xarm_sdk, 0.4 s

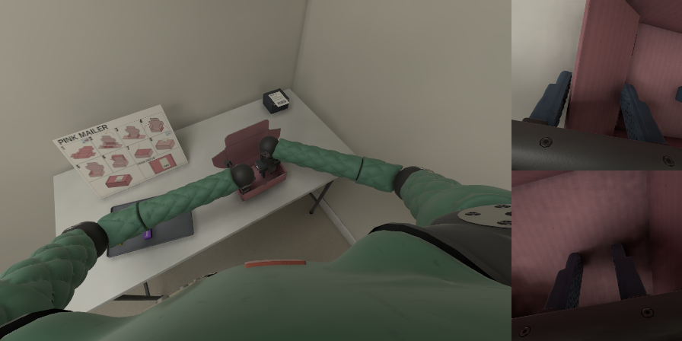R 622 -190 15, 0 0 -100, 29 -96 0, 32. L 572 -50 53, 35 3 -94, 26 -96 6, 52. Base. Camera 125 -17 880, 52 -12 -85, -23 -97 0
right.set_servo_cartesian([622.0, -190.3, 14.8, 180.0, 0.1, 16.6])
right.set_gripper_position(247)
left.set_servo_cartesian([571.9, -50.2, 52.8, 176.0, -20.3, 16.7])
left.set_gripper_position(405)
base.move(0.0, 0.0, 0.0)

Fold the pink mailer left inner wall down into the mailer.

right.set_servo_cartesian([621.7, -191.9, 2.3, 179.7, 0.0, 16.6])
left.set_servo_cartesian([564.5, -50.4, 26.3, 180.0, -29.7, 16.6])
left.set_gripper_position(403)
base.move(0.1, 0.0, 0.0)
